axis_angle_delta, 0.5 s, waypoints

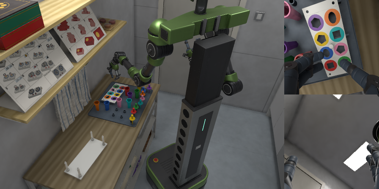R 304 -222 1351, 20 -1 98, -98 1 20, 126, tips 0 -75 146, 12 74 147, -12 74 147. L 657 275 950, -8 8 -99, 94 33 -5, 30, tips 0 24 145, 12 -23 147, -12 -23 147. Base. Camera -906 925 2122, 67 -40 -63, -51 -86 1

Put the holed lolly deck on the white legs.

right rotation: -0.24 -0.97 -0.04 0.1; thumb: 0.0 0.0 0.0; index: 0.0 0.0 0.0; middle: 0.0 0.0 0.0
left position: -0.3 0.4 -8.4; rotation: 0.01 -0.61 -0.79 1.0; thumb: 0.0 0.0 0.1; index: 0.0 0.0 0.0; middle: 0.0 0.0 0.0
base: 0.0 0.0 0.0
